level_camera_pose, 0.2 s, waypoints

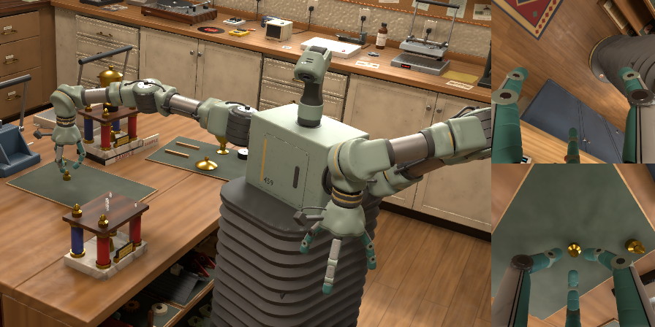R -517 957 1972, 0 100 0, 22 0 97, 38, tips 0 -28 147, 23 13 146, -23 13 146. L 248 717 1110, 0 100 0, -69 0 73, 142, tips 0 82 147, 71 -41 147, -71 -41 147. Base. Camera 1019, 4 41 91, 100 -9 0
R371739743500600500522500597038t500500500i500500500m500500500 L562679527500600500431500573142t500500500i500500500m500500500 B500500500

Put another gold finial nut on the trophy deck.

R370746743500600500522500597032t500505499i497498500m503498500 L562679528500600500431500573142
